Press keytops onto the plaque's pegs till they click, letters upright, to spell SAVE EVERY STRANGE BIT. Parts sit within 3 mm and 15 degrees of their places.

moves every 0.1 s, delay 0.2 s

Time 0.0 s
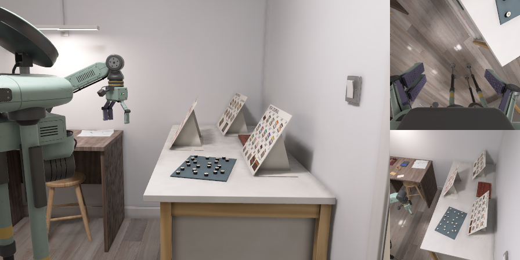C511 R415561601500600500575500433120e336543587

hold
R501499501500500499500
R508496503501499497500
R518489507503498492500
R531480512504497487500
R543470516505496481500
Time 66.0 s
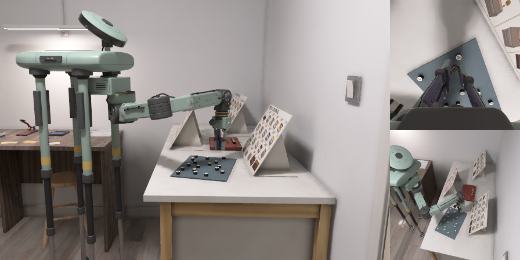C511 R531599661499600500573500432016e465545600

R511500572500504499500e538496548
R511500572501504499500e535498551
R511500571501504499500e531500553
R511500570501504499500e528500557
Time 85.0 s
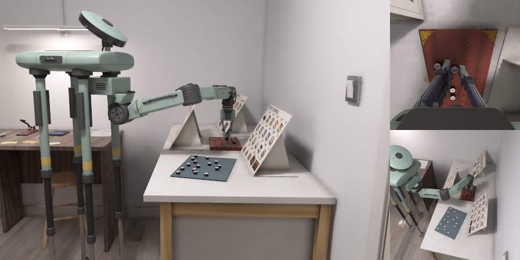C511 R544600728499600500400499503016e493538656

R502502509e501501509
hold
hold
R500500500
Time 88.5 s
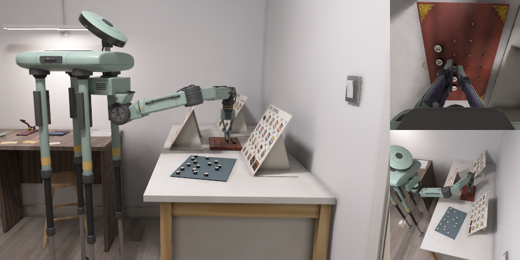C511 R544598727500600500400500501013e493537653

R488498430e478491438
R488500427500501501500e474495439
R488500427500501501500e470496442
R488500428500501501500e467498446
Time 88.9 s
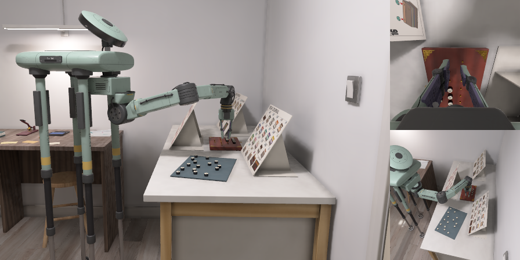C511 R539597699501600500400501502024e484533628

R488500428e465499451
R488500427499501501500e462501454
R488500427e460501458
R488500428500501501500e459502462
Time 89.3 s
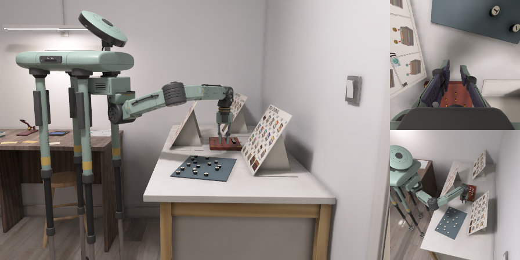C511 R534597673500600500400500503024e468533607

R488501430500501500500e460503467
R488504428499502500500e460506470
R488508427e462508474
R489512432e466509479
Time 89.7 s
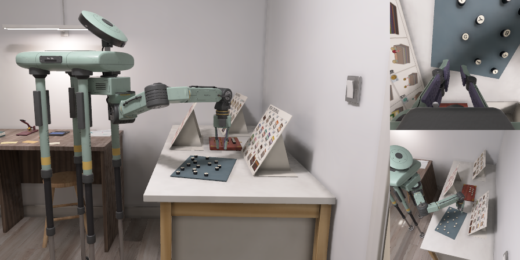C511 R529597643501600501400501505024e451535592

R490515441e473510484
R492515452e479509488
R494512465500501500500
R497508478
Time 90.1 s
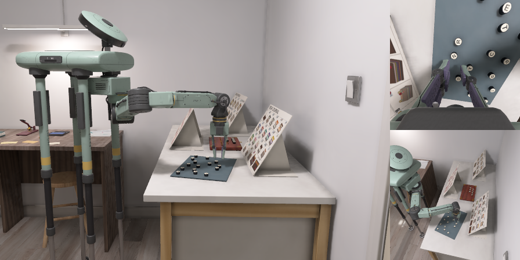C511 R524602616500600500400500506024e438539584

R499504490
hold
R500501499
hold
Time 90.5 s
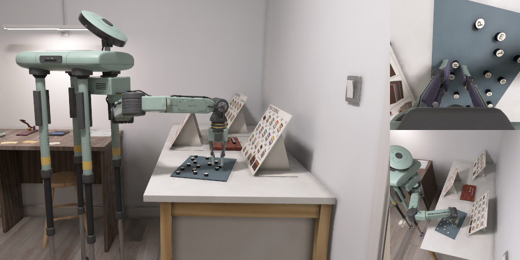C511 R522605608500600500400500507024e435541583

hold
hold
R499505500
R498510500
R498513500
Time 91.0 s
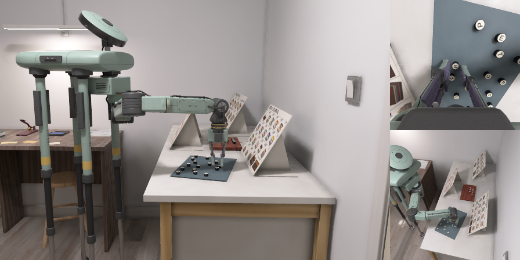C511 R522606608500600500400500507024e435541583

R499511500500500500490
R500506500
hold
hold
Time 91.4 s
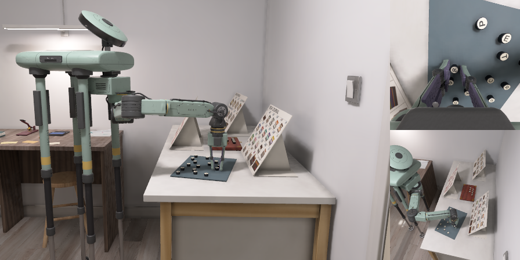C511 R522611608500600500400500507017e435543582

R500499500500500500492
R500492500500500500492
R501485501500500500492e501489503
R502479509
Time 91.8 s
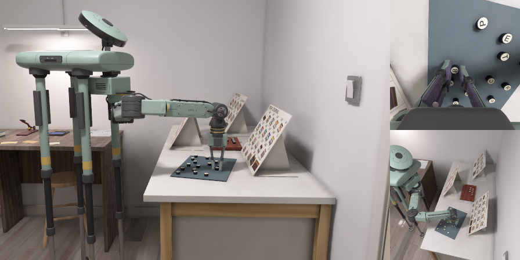C511 R522609608500600500400500507016e435543582

R503478519
R506482534499499501500
R509486548e524490513
R511492560500499500500e530491517
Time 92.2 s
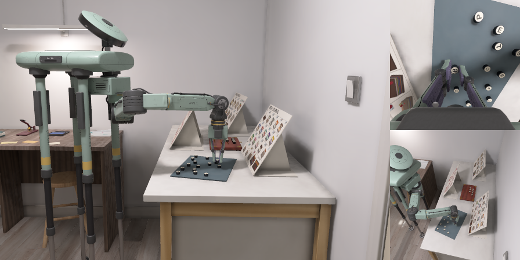C511 R523601615500600500400500506016e438538585

R512496564e533493520
R512499566e537496523
R512499566501499500500e539497527
R512500566e538498530
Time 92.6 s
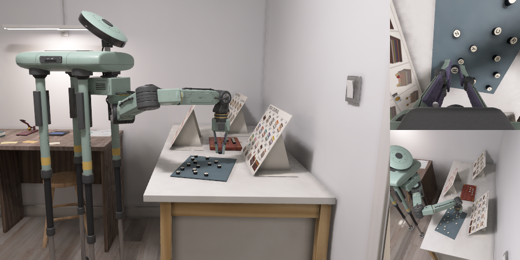C511 R529599642500600499400500505016e453534593

R512500566e538499534
R513500568e538499538
R513500568500499500500e538501542
R512500566e534501544
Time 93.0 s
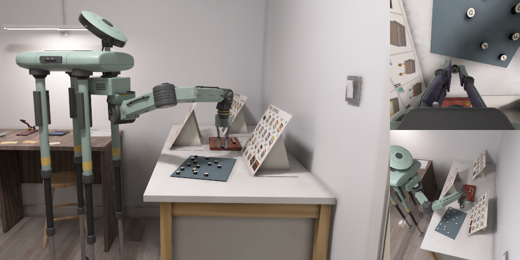C511 R534599670500600500400500505016e470534608

R512501567e532503547
R512501567501499499500e529503550
R512501565e525504551
R511503561e521506550
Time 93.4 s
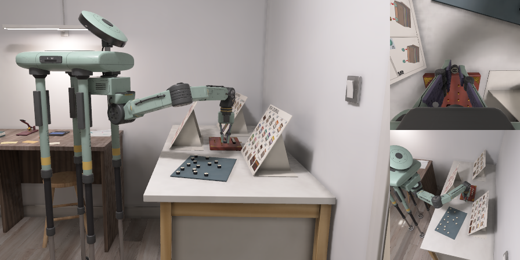C511 R540599698499600500400499503016e484535628

R510505557e518508550
R509506546500499499500e512507541
R507506531
R504504517
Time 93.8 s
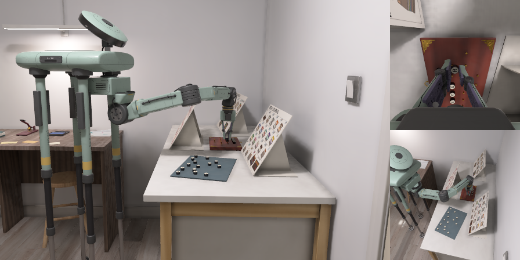C511 R544601722499600500400499502016e492537649

R502502508
R501500503
R500500501
hold
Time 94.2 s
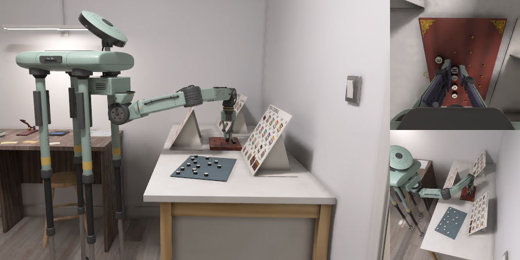C511 R546602727500600500400500502016e493539654

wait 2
R500503500
R500508499
R500512499
R500512499
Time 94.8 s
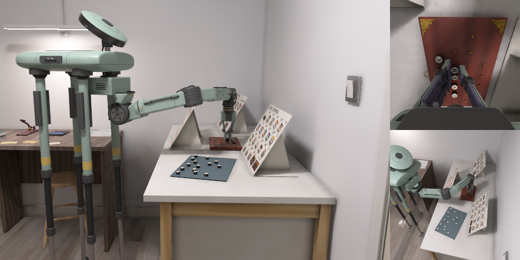C511 R546603727500600500400500502016e493540653

R500508500500500500510
R500502500500500500505
R500496500
R500491500
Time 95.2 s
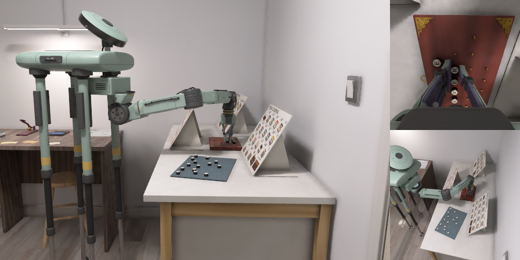C511 R546606727500600500400500502020e494541653

R500490500500500500487
hold
R500498500
R500501500
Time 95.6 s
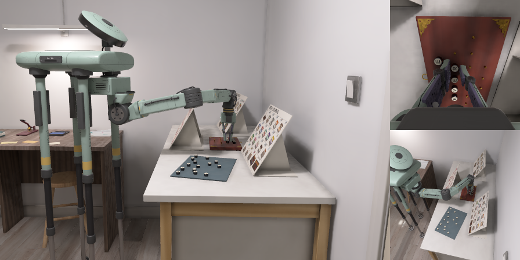C511 R546603727500600500400500502015e493540653

R500502500
R500503500
R500508500
R500516500
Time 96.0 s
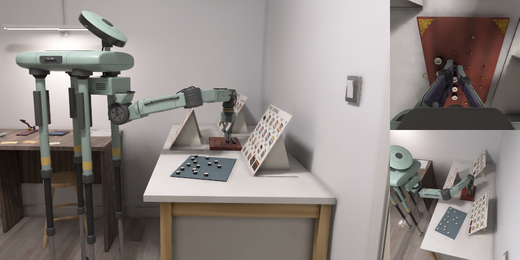C511 R546604727500600500400500502007e494541653

R500519500
hold
hold
R500504500
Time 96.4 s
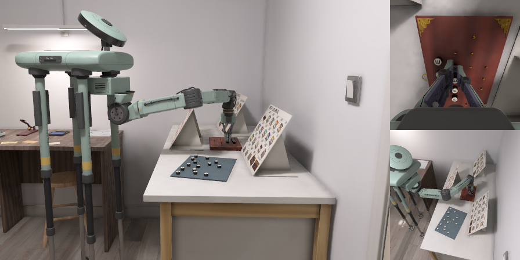C511 R546605727501600500400501502007e494542653

R499491498
R497483492500501501500e496488492
R494479482500502500518
R491485466500503500500
